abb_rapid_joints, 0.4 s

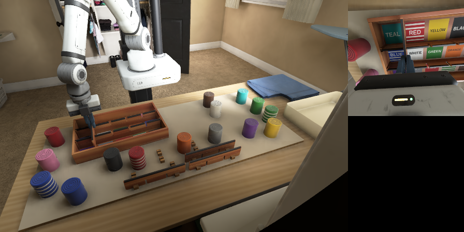R joints 39 36 113 -1 32 -39, 439 -303 85, -1 0 -100, -2 100 0, 3. Torso joints 483. Base. Camera 1115 -190 559, -76 27 -59, 36 93 -2
MoveAbsJ [38.5,35.6,113.3,-0.6,31.6,-39.4], vmax, fine, tool0;
g_MoveTo 3.3;
Set_torso [482.7];
Set_base [0.0,0.0,0.0];

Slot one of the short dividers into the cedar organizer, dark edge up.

MoveAbsJ [38.6,36.8,113.5,-0.4,30.0,-39.6], vmax, fine, tool0;
g_MoveTo 0.1;
